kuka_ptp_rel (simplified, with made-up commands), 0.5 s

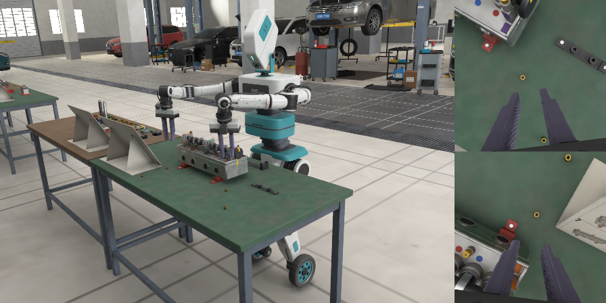R joints 85 43 -74 80 84 -102 17, 537 -283 175, -1 0 -100, 32 -95 0, 34. L joints 96 32 -89 59 102 -100 -113, 559 234 196, -14 -12 -98, -62 79 0, 32. Torso joints 385. Base. Camera 1668 1564 763, -61 -73 -30, -76 65 -5

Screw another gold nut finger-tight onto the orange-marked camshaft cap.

R: PTP_REL {A1 -4.34, A2 -4.14, A3 -4.16, A4 -9.78, A5 -2.47, A6 8.92, A7 -52.72}
L: PTP_REL {A1 -2.95, A2 2.31, A3 -1.55, A4 -12.28, A5 4.36, A6 10.94, A7 33.61}
SET_torso({t1 -2.2})
